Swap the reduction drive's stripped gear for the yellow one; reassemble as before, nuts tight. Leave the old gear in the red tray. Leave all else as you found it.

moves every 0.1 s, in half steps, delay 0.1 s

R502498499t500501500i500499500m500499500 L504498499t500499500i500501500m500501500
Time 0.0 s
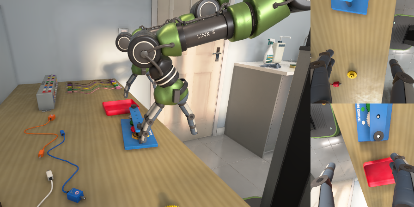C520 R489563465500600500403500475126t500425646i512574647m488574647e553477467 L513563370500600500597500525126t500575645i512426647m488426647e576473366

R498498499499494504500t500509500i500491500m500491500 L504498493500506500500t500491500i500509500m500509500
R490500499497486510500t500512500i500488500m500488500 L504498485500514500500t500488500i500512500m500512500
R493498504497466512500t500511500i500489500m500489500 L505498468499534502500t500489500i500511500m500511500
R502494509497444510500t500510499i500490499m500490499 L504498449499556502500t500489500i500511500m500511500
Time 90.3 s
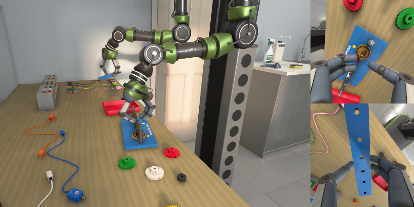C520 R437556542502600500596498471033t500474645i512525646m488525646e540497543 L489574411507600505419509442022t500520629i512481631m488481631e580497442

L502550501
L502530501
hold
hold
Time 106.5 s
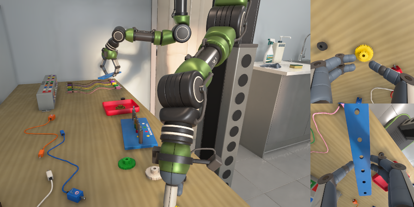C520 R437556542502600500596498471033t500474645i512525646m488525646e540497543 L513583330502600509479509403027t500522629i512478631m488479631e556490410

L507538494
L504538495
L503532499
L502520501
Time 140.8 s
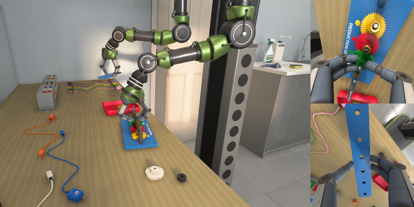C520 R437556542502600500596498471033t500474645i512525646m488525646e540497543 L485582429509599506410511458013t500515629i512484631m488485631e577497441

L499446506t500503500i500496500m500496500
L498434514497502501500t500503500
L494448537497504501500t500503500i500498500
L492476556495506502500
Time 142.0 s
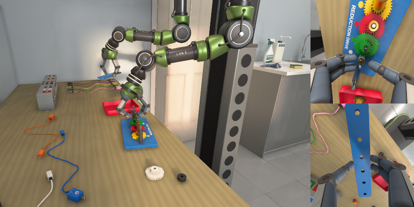C520 R437556542502600500596498471033t500474645i512525646m488525646e540497543 L483581438508600503408509461024t500521629i512480631m488480631e577497441

hold
Lt500496500i500504500m500505500
Ri500484496m500483495 Lt500495500i500505500
Lt500495500i500505500m500505500
Lt500495500i500505500m500505500
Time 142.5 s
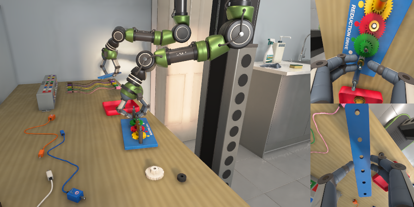C520 R437556542502600500596498471033t500474645i512525646m488525646e540497543 L483581438508600503408509461018t500518629i512483631m488483631e577497441

Lt500495500i500505500m500505500
Lt500495500i500505500m500505500
Lt500495500i500505500m500506500
Lt500501500i500505500m500500499
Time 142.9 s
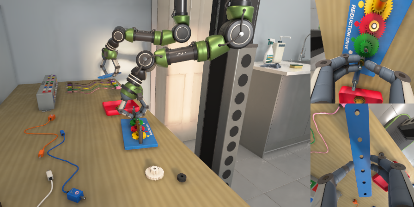C520 R437556542502600500596498471033t500474645i512525647m488525646e540497543 L483581438508600503408509461006t500512630i512489631m488489631e577497441

Lt500498498i500501499m500502498
Lt500497497i500501498m500503497
L502496501t500497499i500499499m500502499
L502480501i500501499m500503499
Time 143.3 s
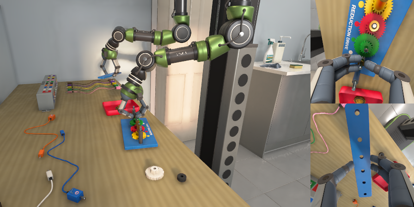C520 R437556542502600500596498471033t500474645i512525647m488525646e540497543 L483581438508600503408509461006t500512629i512490631m488489631e577497441

L502462501
L503444499t500498499
L503436493
L508444468500498500500
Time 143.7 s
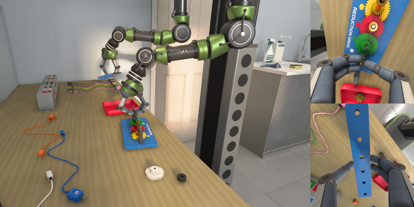C520 R437556542502600500596498471033t500474645i512525647m488525646e540497543 L483576438508600503408509461005t500512629i512489630m488489631e579497441

L513462449500496500500
L514492445
L511516457
L507522475500498500500
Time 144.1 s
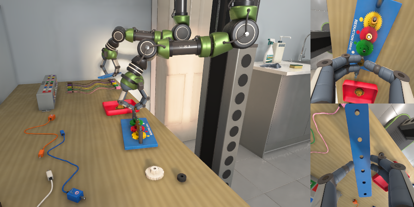C520 R437556542502600499596498471033t500474645i512525647m488525646e540497543 L484570432508600504409509459005t500512629i512489630m488489631e581497441

L504516486
hold
hold
Lt500497499
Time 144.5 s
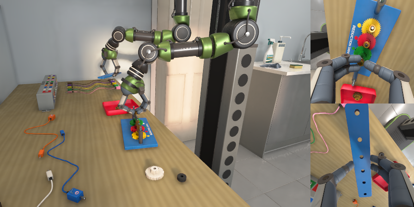C520 R437556542502600500596498471033t500474645i512525647m488525646e540497543 L485573429508600504409509459005t500512629i512489630m488489631e580497441

Ri500483495
L502500501
L502502501503500499500
L502506501503500497500
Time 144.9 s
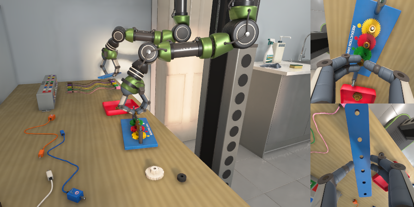C520 R437556542502600500596498471033t500474645i512525647m488525646e540497543 L485573429508600504409509459005t500511629i512489630m488489631e580497441

L502510501505500498500
L504512502
L504516502503500499500
L504520502
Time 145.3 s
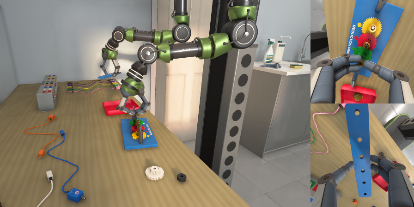C520 R437556542502600500596498471033t500474645i512525647m488525646e540497543 L485575429509599506410511459005t500511629i512489630m488489631e579497441

L502524501
L502522501
L502516501
hold
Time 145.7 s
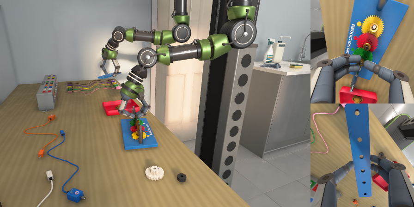C520 R437556542502600500596498471033t500474645i512525647m488525646e540497543 L485579429510599507410512459005t500511629i512489630m488489631e578497441

hold
hold
L503500499500498500500t500498499
L503496499t500499500i500501500m500501500
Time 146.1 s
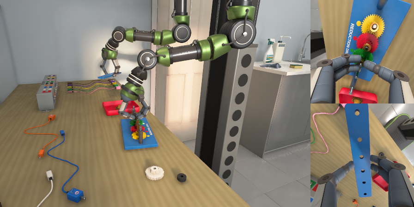C520 R437556542502600500596498471033t500474645i512525647m488525646e540497543 L485579429510599507410511459005t500511629i512489630m488489631e578497441

L503480499t500501500i500499500m500499500
L503462497t500502500i500498500m500498500
L508444477500494500500t500504500i500496500m500496500
L516440452500486500500t500505500i500495500m500495500
